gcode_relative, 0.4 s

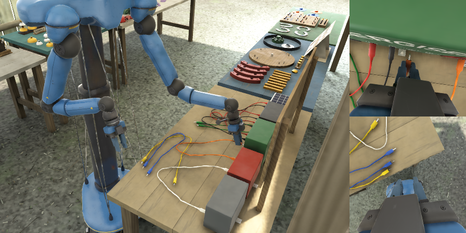R 310 -142 117, 40 0 -91, 0 -100 0, 30. L 641 389 53, 33 8 -94, 25 -97 0, 12. Base. Camera 1254 -770 1079, -57 60 -57, 71 70 4

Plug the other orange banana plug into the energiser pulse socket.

T2 G91 G1 X2.1 Y0.0 Z0.1 A0.0 B0.0 C0.0 S0.2
